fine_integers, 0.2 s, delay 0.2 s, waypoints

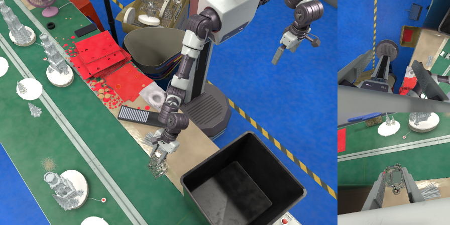R 404 -706 249, 10 -60 -79, -99 -17 0, 40. L 443 -51 546, 0 0 -100, 0 -100 0, 104. Camera 772 -922 1436, -39 30 -87, 60 80 1
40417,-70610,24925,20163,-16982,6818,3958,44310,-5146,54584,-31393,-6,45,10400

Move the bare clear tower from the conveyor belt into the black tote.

40445,-70668,25273,20141,-16961,6924,3411,44294,-5152,54592,-31403,-6,28,10400
